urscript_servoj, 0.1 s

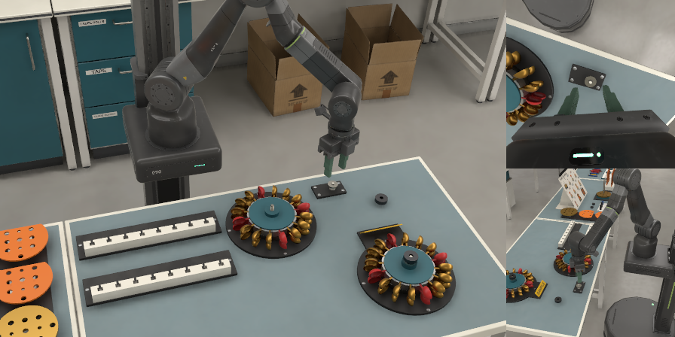R joints -58 42 86 0 52 34, 381 397 74, 0 0 -100, -41 91 0, 46. Torso joints 484. Base. Camera 1700 -256 1313, -72 23 -65, 27 96 3
servoj([-1.0176, 0.7314, 1.4976, 0.0006, 0.9104, 0.5965])
rq_move(149)
set_torso([0.484])
set_base([0.000, 0.000, 0.0000])

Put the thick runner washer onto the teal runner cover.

servoj([-1.0165, 0.7522, 1.5026, 0.0008, 0.8847, 0.5953])
set_base([0.000, 0.000, -0.0001])
